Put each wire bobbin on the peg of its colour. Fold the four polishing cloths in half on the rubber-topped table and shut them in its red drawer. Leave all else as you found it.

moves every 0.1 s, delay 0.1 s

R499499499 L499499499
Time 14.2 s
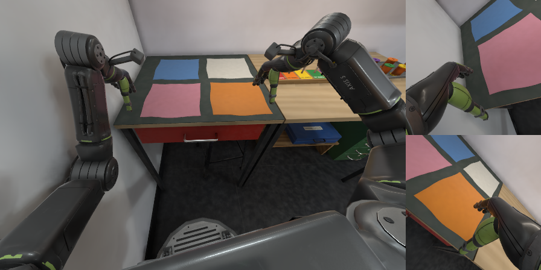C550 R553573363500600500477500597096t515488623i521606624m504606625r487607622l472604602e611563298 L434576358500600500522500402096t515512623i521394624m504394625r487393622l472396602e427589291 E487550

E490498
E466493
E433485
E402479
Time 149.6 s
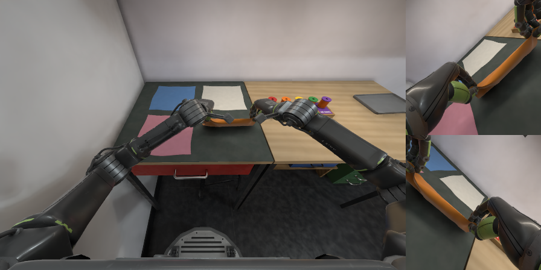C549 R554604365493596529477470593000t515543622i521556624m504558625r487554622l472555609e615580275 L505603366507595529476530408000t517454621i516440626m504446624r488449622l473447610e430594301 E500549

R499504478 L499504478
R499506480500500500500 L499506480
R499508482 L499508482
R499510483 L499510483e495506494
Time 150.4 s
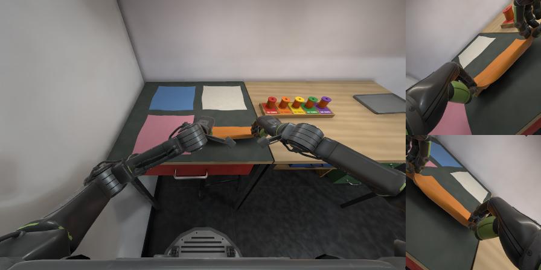C549 R553612348493595529477470593000t515543622i521556624m504558625r487554622l472555609e621579264 L505611349507595529476530408000t517454621i516440626m504446624r488449622l473447610e426602294 E500549

R499510484 L499511484
R500510485 L499510485
R500509488 L499508487
R499505491 L500506491
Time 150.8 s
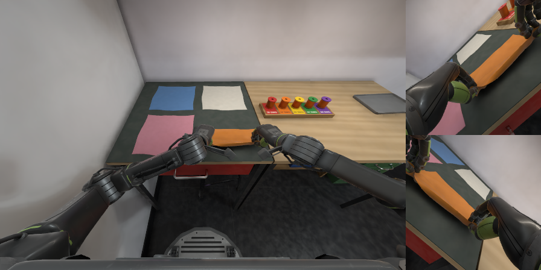C549 R553616343493595529477470593000t515543622i521556624m504558625r487554622l472555609e623579259 L505615343507595529476530408000t517454621i516440626m504446624r488449622l473447610e425605291 E500549

R499502495 L500502495
L499500498
hold
R499499499
L499499499
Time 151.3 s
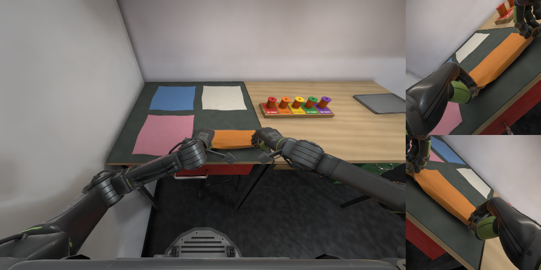C549 R553618340493596529477470593000t515543622i521556624m504558624r487554622l472555609e624579257 L505617341507596529476530408000t517454621i516440626m504446624r488449622l473447610e425607289 E500549

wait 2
R499498499 Li504521492
Rt501504499i500496499m500499500r500501500l500501500 Lt501485493i504518494m500503499r500498500l500498500
Rt501498501i500499500m499500500r500503500l500504500 L499498499t499499500i503510497m500499501r500495500l500495500
R499498499t501493502i500502501m500501501r500505500l500505500 Lt496510503i500502499m500495502r500493500
Rt500493502 Lt495512503m500494502l500495499
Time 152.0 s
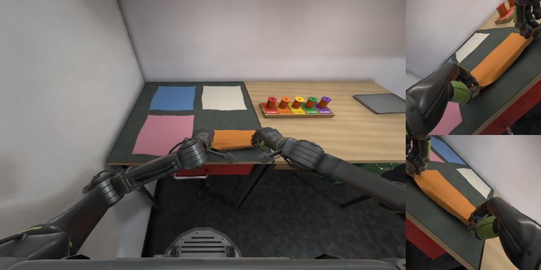C549 R553618340493596529477470593000t515542622i521556625m504558625r487555622l472556609e624579257 L505617341507596529476529408000t519454622i521440626m504447623r488447622l473445610e425607289 E500549

Rt500494502 Lt496512502l500496500
Rt500494501i500505500m500504500r500505500l500505500 Lt499510501i500495500m500494501r500495500l500493500
Lt500505500m500496500
R499498499t500496500i500505500m500504500r500505500l500505500 L499498499t501504500i500494500m500495500r500494500l500494500
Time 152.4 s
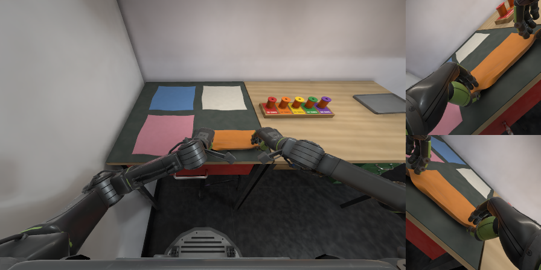C549 R553618340493596529477470593012t515533625i521560625m504560625r487561622l472562609e624579257 L505617341507596529476529408014t514468625i521440625m504439626r488440622l473437609e425607289 E500549

R499497499t500495500i500505500m500505500r500505500l500505500 L499497499t500504500i500495500m500495500r500495500l500495500
Rt500495500i500504500r500505500l500505500 Lt500504500i500495500m500495500r500495500l500495500
R499498499t500493500i500507500m500507500r500507500l500507500 L500498499t500506500i500494500m500494500r500494500l500494500
R499497499t500496500i500504500m500504500r500504500l500504500 L500498499i500495500
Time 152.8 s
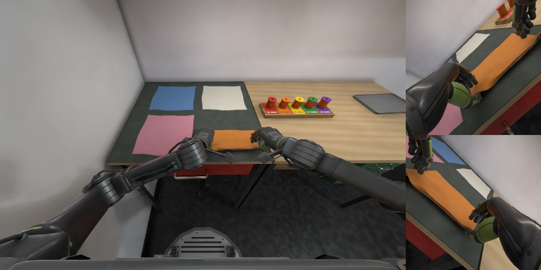C549 R553617340493596529477470593023t515528625i521566625m504566625r487567622l472569609e624579257 L505616341507596529476529408024t515473624i521434625m504434625r488433622l473431609e425607290 E500549

Rt500494500i500506500m500506500r500505500l500505500 L499497500t500505500i500495500m500495500r500495500l500495500
R499497499l500504500 Lt500504500i500496500m500496500r500496500l500496500
R499497499t500496500r500503500 L499497499
R499497500t500497500i500503500m500503500r500503500l500503500 L499497499t500503500i500497500m500497500r500497500l500497500
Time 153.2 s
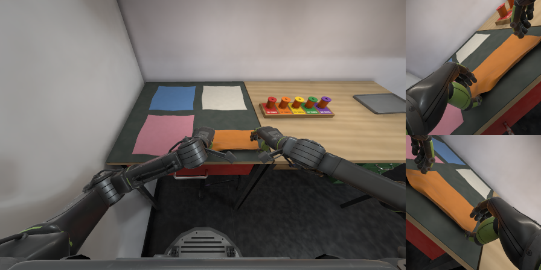C549 R553617340493596529477470593035t515522625i521572625m504572625r487572622l472575609e624579257 L505616341507596529476529408035t515478624i521428625m504428625r488427622l473425609e425606290 E500549

R499497500i500502500 L499496499
R499495500t500497500i500503500m500503500r500503500l500503500 L499495500499500500500t500503500i500497500m500497500r500497500l500497500
R499492500499500500500 L499493501
R500489501497500499500t500497500i500503500m500503500r500503500l500503500 L500490501498500500500t500503500i500497500m500497500r500497500l500497500
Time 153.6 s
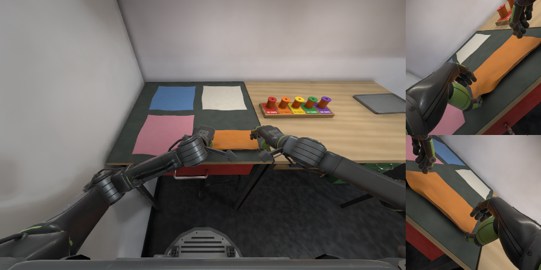C549 R553615340493596528477471593041t515519625i521575625m504575625r487576622l472578610e624579258 L505614341507596528476529407041t515481624i521425625m504425625r488424622l472422609e426606290 E500549

R499486503496500499500 L500487502497500501500e505491511
R499484504496500499500t500497500i500502500m500502500r500502500l500502500 L499485504496500501500t500503500i500498500m500498500r500498500l500498500
R499483505496500499500 L499483506495500501500
R499481507495500499500i500502500m500502500r500502500l501502500 L499481506495500501500t501502500i500498500m500498500r500498500l500498500
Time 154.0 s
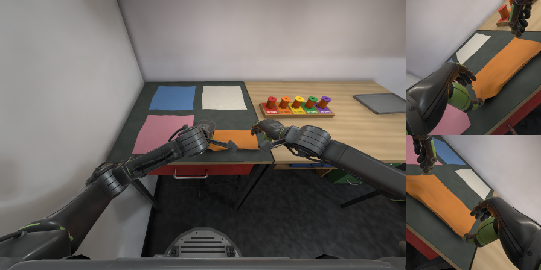C549 R553609342494597523476477594047t514516625i521578625m504578625r487578622l472580610e623577261 L505609342506597523476524406047t514484624i521422625m504422626r488422622l472420610e427602294 E500549

R499481507495500498500t501499500 L499481507495500501500
R498483506495500498500 L499483507495500501500e504482514
R498488504 L499488504497500501500t500501500e500482513
R499492502499500500500 L499493502e498487508
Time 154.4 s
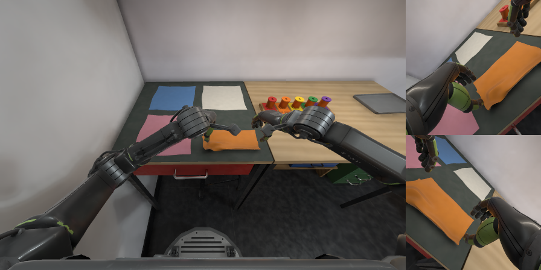C549 R553602345496599515476484596049t515515625i521579625m504579625r487580622l473582610e621575268 L505601345504599515475516404049t515485624i521421625m504420626r488420622l472418610e431596300 E500549

R500496500499500500500 L499496500499500500500
L499498499
hold
hold
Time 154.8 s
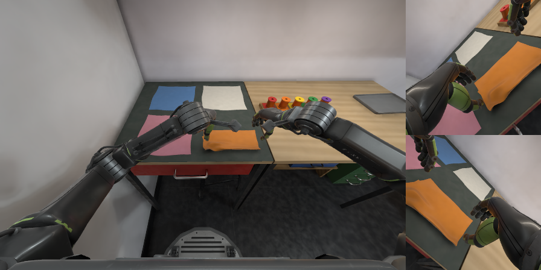C549 R553601345496599514476485596049t515515625i521579625m504579625r487580622l473582610e620575269 L505601346504599514475515404050t515486624i521421625m504420626r488420622l472418610e430593302 E500549

hold
L496499501
L488499506499500501500e495502498
L477500513497499501500e491504496
L465501519496499501500e486506493
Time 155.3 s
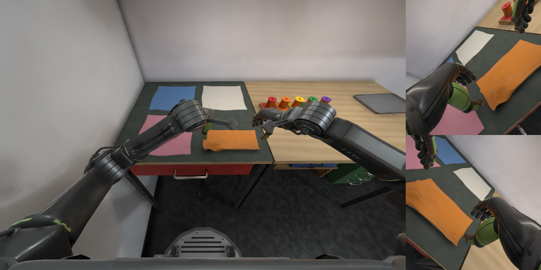C549 R553601345496599514476485596049t515515625i521579625m504579625r487580622l473582610e620575269 L502601348503599513475513404050t515486624i521421625m504420626r488420622l472418610e429593301 E500549

L454502523495499502500e482508489
L444503524495500502500e480508487
L436504523495500501500e476509485
L429505521495500500500e475508483
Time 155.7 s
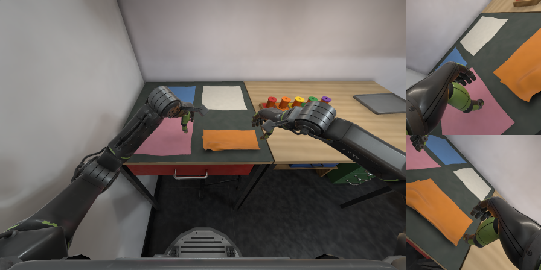C549 R553601345496599514476485596049t515515625i521579625m504579625r487580622l473582610e620575269 L480602358500600505476505403050t515486624i521421625m504420626r488420622l472418610e421596297 E500549

L426504517497500500500e476507482
L428503512498500500500e477506482
L434503507e479504484
L498499499500500500500
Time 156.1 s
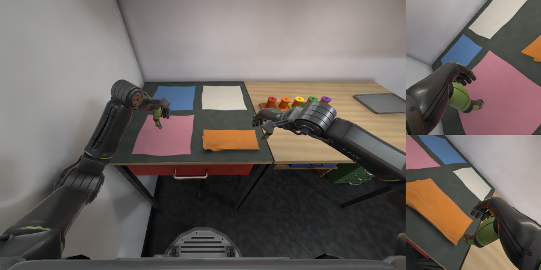C549 R553601345496599514476485596049t515515625i521579625m504579625r487580622l473582610e621575269 L456604364501600500476501403050t515486624i521421625m504420626r488420622l472418610e412599290 E500549

hold
hold
hold
hold
R495498500 L497499499
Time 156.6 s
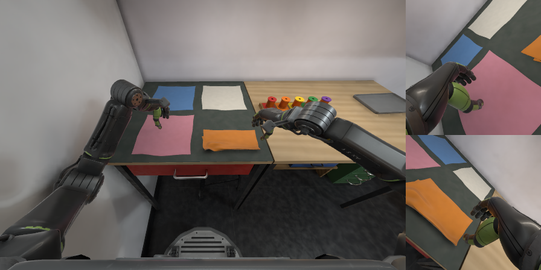C549 R553601345496599514476485596049t515515625i521579625m504579625r487580622l473582610e620575269 L456604364501600500476500403050t515486624i521421625m504420626r488420622l472418610e411599290 E500549

R490499501 L495499499
R480500503499500500500 L491500499
R470500506498500499500 L486500499
R462500508 L481501498
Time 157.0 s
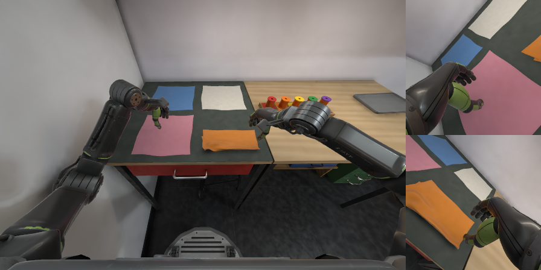C549 R549602346496599513476486596049t515515625i521579625m504579625r487580622l473582610e616577273 L454604364501600500475500403050t515486624i521421625m504420626r488420622l472418610e410599289 E500549

R457500508499500499500 L476501497
R503495493501500499500 L496498496500500499500 B500500500
hold
B500500500
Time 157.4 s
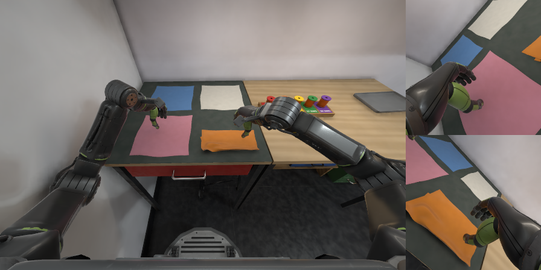C549 R539603347497599512476488596049t515515625i521579625m504580625r487580622l473582610e608579280 L452603363502600501474501403050t515486624i521421625m504420626r488420622l472418610e407599287 E500549

L493505502499499501500 B500500500
B500500499
L494502499500499500500 B500500500
hold
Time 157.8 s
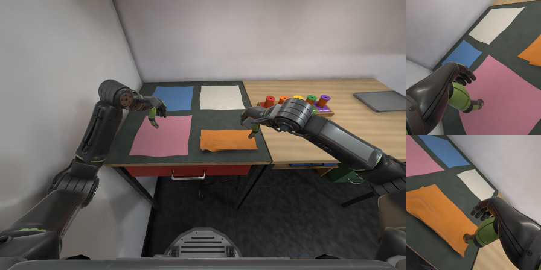C549 R541602347496599512476487596049t515515625i521579625m504580625r487580622l473582610e608579278 L452600361505600504472505404050t515486624i521421625m504420626r488420622l472418610e404600286 E500549

L494501499499500500500
L496501500500500500500
Le510503503
hold
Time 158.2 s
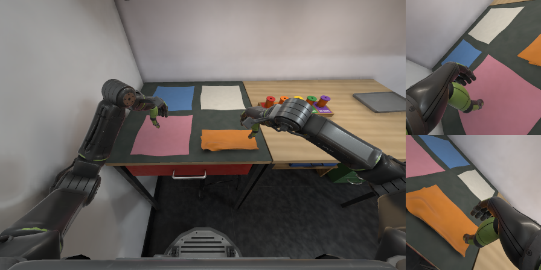C549 R541602348497599513476487596049t515515625i521579625m504580625r487580622l473582610e610579280 L454600363505600504472505404050t515486624i521421625m504420626r488420622l472418610e407600288 E500549

Le513504503
hold
L501499501e510503503
hold
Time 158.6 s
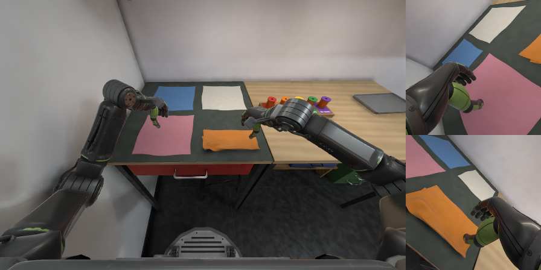C549 R543602348497599513476487596049t515515625i521579625m504580625r487580622l473582610e612579279 L455601363505600504472505404050t515486624i521421625m504420626r488420622l472418610e411601289 E500549

L502499499
L501498498 B500500500
L500498499e514508500
Le528514500
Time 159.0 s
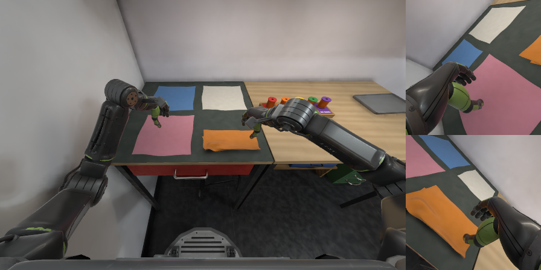C549 R544602348497599513476487596049t515515625i521579625m504580625r487580622l473582610e614579278 L456601363504600504472505404050t515486624i521421625m504420626r488420622l472418610e414602289 E500549

Le533514500
Le533511500
Le534509500
Le533507500
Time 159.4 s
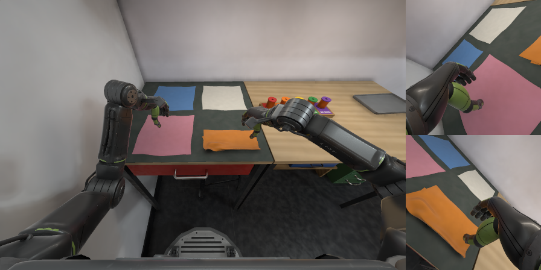C549 R544602348497599513476487596049t515515625i521579625m504580625r487580622l473582610e614579278 L456601363505600504472505404050t515486624i521421625m504420626r488420622l472418610e427607289 E500549

hold
hold
hold
hold
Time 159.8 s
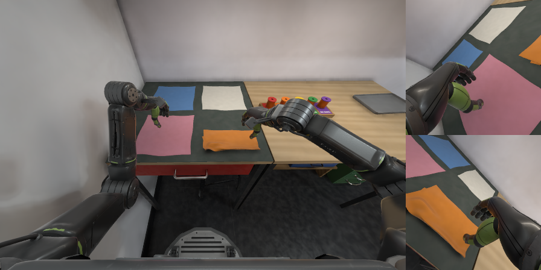C549 R544602348497599513476487596049t515515625i521579625m504580625r487580622l473582610e613579279 L456601363505600504472505404050t515486624i521421625m504420626r488420622l472418610e435609289 E500549

R496499500 L498499499
R492500501 L497500499
R484501504499500500500 L493501500e489500499
R476501506498500500500 L489503500e483499498
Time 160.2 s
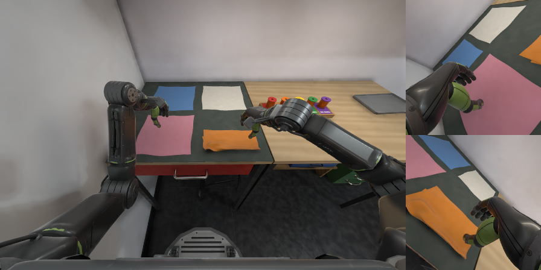C549 R542602348497599513476487596049t515515625i521579625m504580625r487580622l473582610e612579280 L455601363504600504472505404050t515486624i521421625m504420626r488420622l472418610e435609289 E500549

R468501507 L486503500500499500500e480498498
R465501508499500499500 L485504500499499501500e479497497
R465502508498500499500 L485504500e484497497
R466502509 L486503501
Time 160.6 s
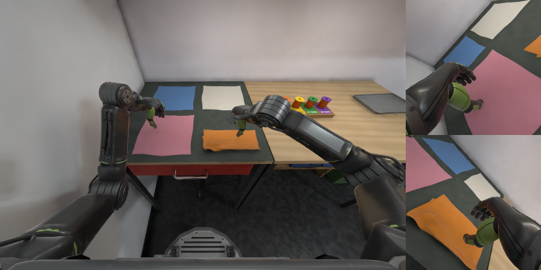C549 R532603351497599510476489596049t515515625i521579625m504580625r487580622l473582610e602582290 L451602364504600503473504404050t515486624i521421625m504420626r488420622l472418610e427608288 E500549

R466502508499500500500 L486504500
R466502508499500500500 L486504500499499501500
R466502508498500500500 L486503500
R467502509 L486503501
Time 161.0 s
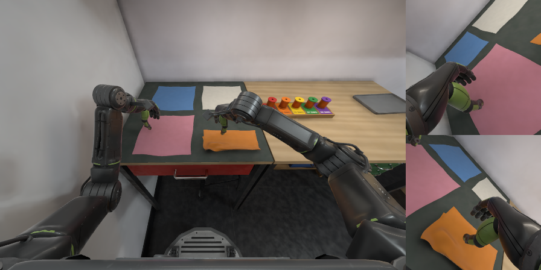C549 R515605356498600507475493597049t515515625i521579625m504580625r487580622l473582610e588583299 L444605364503600502474503404050t515486624i521421625m504420626r488420622l472418610e423608286 E500549

R466502508499500499500e466501514 L486504500500500501500
R466502508499500499500e465501512 L486503500
R466502508499500500500 L486503500500499501500
R467501508499500500500e470490511 L487503500
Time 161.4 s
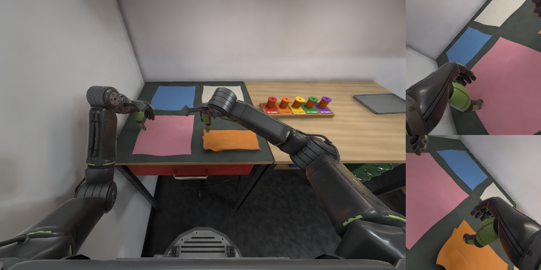C549 R501606359499600505475495597049t515515625i521579625m504580625r487580622l473582610e574583305 L438607365502600502474502403050t515486624i521421625m504420626r488420622l472418610e420608285 E500549

R469502508499500500500e475482512 L488504500499500501500
R472504507499500500500e479479511 L490505500
R479507505e484483508 L493507500
R486510503e489490504 L497509499
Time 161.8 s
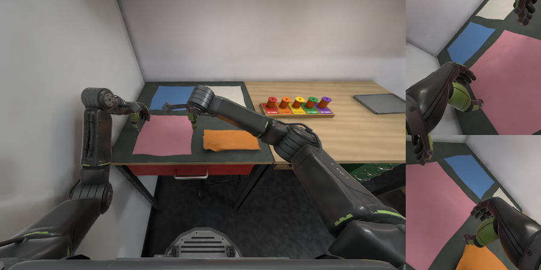C549 R485608364500600502475498597049t515515625i521579625m504580625r487580622l473582610e562576310 L432609365501600501474501403050t515486624i521421625m504420626r488420622l472418610e418608284 E500549

R490511501500500501500e492497501 L500510499
R492512500 L501510499
R493513500 L501511499
R494513500 L501510499
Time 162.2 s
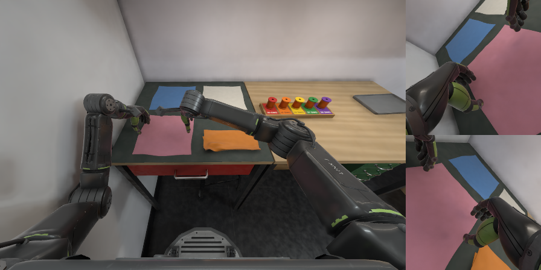C549 R480614365499600501476498597049t515515625i521579625m504580625r487580622l473582610e558574311 L431615365500600500474501403050t515486624i521421625m504420626r488420622l472418610e417610281 E500549

R497510500 L501508499
R499507500 L501506499
R500506499 L501505499
R501505499 L501504499
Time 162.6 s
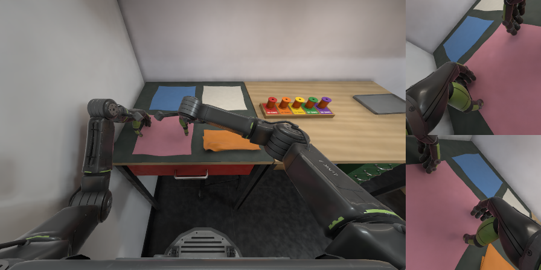C549 R478618365499600502475498597049t515515625i521579625m504580625r487580622l473582610e556576311 L431619365501600501474501403050t515486624i521421625m504420626r488420622l472418610e418612279 E500549

R501503499
R501501499 L501500499
R501500499
hold
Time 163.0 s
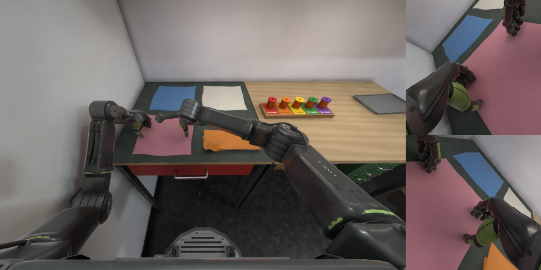C549 R478621365499600502476498597049t515515625i521579625m504580625r487580622l473582610e556577310 L431620365501600501474501403050t515486624i521421625m504420626r488420622l472418610e418612279 E500549

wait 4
R502498499 L502499499
R503498499
hold
hold
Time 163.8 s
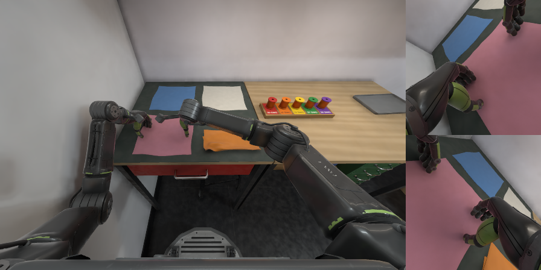C549 R478621365499600502476498597049t515515625i521579625m504580625r487580622l473582610e556577310 L431621365500600501474501403050t515486624i521421625m504420625r488420622l472418610e418612279 E500549

Lm501500499
hold
Le511503503
Le522505505
Lm499500501e525505506
